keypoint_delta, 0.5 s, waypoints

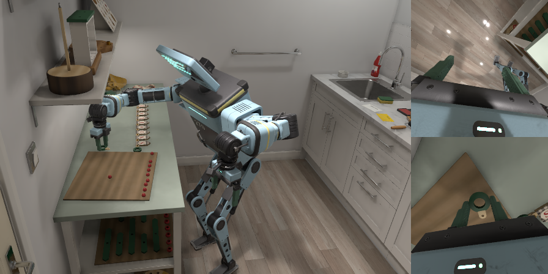R -518 916 1596, 0 100 1, 38 -1 93, 46. L 96 763 1008, 0 100 0, -57 0 82, 110. Base. Camera 977, 2 47 88, 100 -4 0

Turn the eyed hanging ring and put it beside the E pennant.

R500500499504500510496500492 L500500499500500501500500501 B476470481
